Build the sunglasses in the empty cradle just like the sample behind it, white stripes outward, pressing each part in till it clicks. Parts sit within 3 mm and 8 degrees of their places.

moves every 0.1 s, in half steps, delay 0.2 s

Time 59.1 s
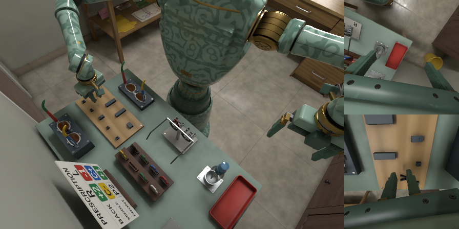C560 R427676370496600504434501425022e410602434 L588615296500600500586500448110e644580338

R494502505500584500500
R492502504502580501500
R492502501502578501500
R493506500503574500500
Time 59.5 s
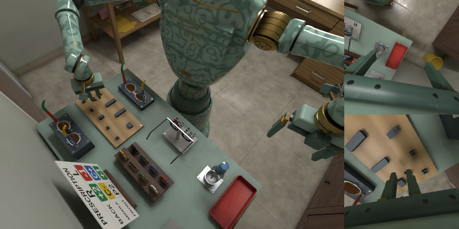C560 R426676370499600506405501470022e410604435 L588615296500600500586500448110e644580338

R490508497506572499500
R484512491511570498500
R480514487514566495500
R482514487511554496500
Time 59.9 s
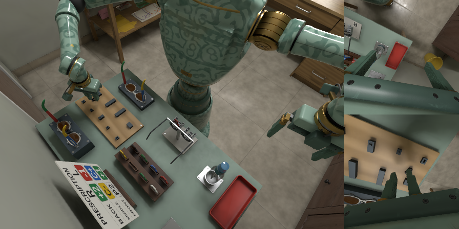C560 R423678369504599511405501531022e411608433 L588615296500600500586500448110e644580338

R487510490508540496500
R495506496504520498500
hold
R500498500500500500500
